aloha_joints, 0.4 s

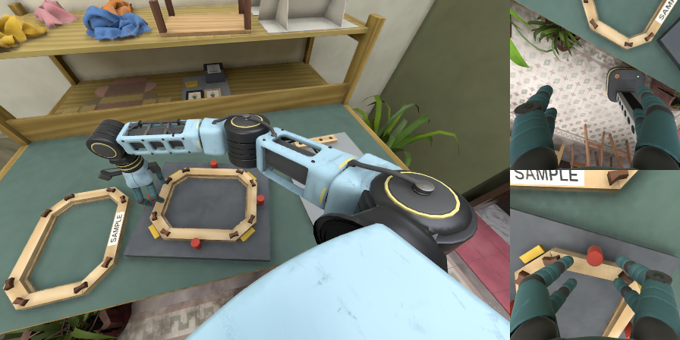R joints 78 1 -83 55 76 -89 77, 546 13 934, 0 -1 -100, 91 -40 1, 57, tips 19 -37 131, 19 36 131, -19 36 131, -19 -36 131. L joints 101 95 -80 126 -78 107 -58, 333 382 1103, 0 0 -100, 0 -100 0, 112, tips 19 66 131, 19 -66 131, -19 -66 131, -19 66 131. Torso joints 735. Base. Head -39 52. Camera 113 -45 1428, 48 -39 -79, -62 -78 0
[1.759, 1.665, -1.393, 2.201, -1.365, 1.873, -1.004, 1.00, 0.019, 0.066, 0.131, 0.019, -0.066, 0.131, -0.019, -0.066, 0.131, -0.019, 0.066, 0.131, 1.366, 0.016, -1.454, 0.954, 1.328, -1.553, 1.345, 0.51, 0.019, -0.037, 0.131, 0.019, 0.036, 0.131, -0.019, 0.036, 0.131, -0.019, -0.036, 0.131, 0.735, 0.000, 0.000, 0.000, -0.673, 0.902]

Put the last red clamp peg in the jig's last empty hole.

[1.758, 1.666, -1.394, 2.203, -1.366, 1.871, -1.004, 1.00, 0.019, 0.066, 0.131, 0.019, -0.066, 0.131, -0.019, -0.066, 0.131, -0.019, 0.066, 0.131, 1.499, 0.134, -1.363, 1.171, 1.417, -1.735, 1.432, 0.53, 0.019, -0.038, 0.131, 0.019, 0.038, 0.131, -0.019, 0.038, 0.131, -0.019, -0.038, 0.131, 0.736, 0.000, 0.000, 0.000, -0.673, 0.902]
